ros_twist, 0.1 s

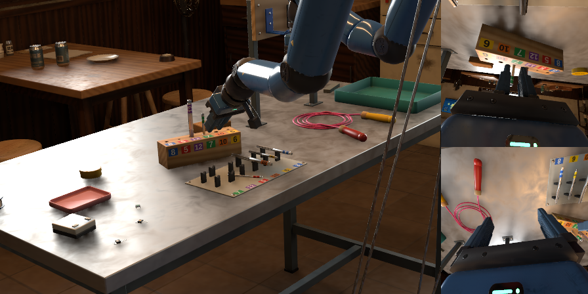R 529 -314 185, 0 0 -100, 0 100 0, 94. L 652 -82 99, 68 -18 -71, 26 97 0, 20. Camera -536 1305 628, 61 -73 -31, -77 -63 -6

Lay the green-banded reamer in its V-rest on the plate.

right_twist: {linear: {x: 0.000, y: 0.000, z: 0.000}, angular: {x: 0.00, y: 0.00, z: 0.00}}
right_gripper: {position: 0.094}
left_twist: {linear: {x: 0.038, y: -0.011, z: 0.000}, angular: {x: 0.00, y: 0.00, z: 0.00}}
left_gripper: {position: 0.020}
